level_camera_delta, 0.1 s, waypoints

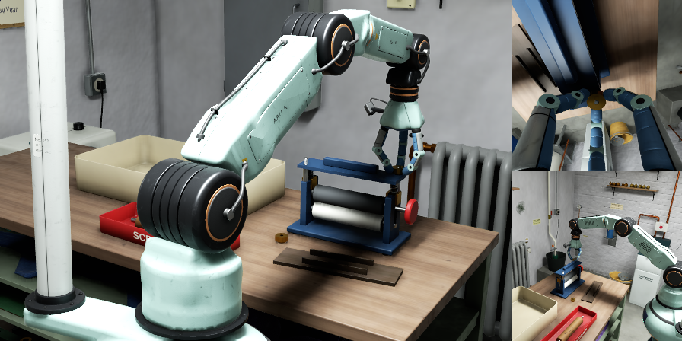R 311 459 1478, -1 100 -1, 98 1 20, 24, tips 0 -20 146, 17 10 146, -17 10 146. Base. Camera 638, 0 30 95, 100 0 0

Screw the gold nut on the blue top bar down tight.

R500498500500555499486t500510496i485493492m515491491 B500500500
